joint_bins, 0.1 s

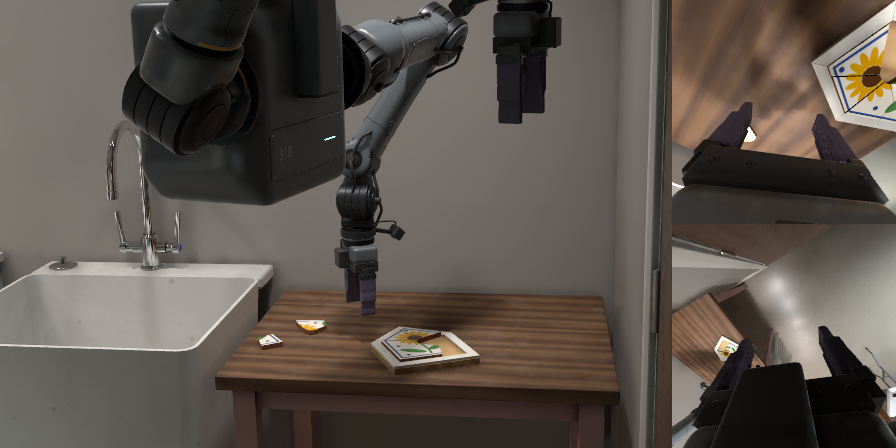R joints 149 7 -115 102 -59 53 -172, 392 9 1329, 0 0 -100, 0 -100 0, 94. L joints -34 102 -89 116 33 -12 -55, -87 530 871, 0 0 -100, 68 -73 0, 85. Torso joints 681. Base. Camera 771 -1309 1496, -43 87 -22, 90 43 -4

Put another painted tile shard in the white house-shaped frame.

128 128 128 128 128 128 128 255 122 117 121 119 141 127 109 230 128 128 128 128
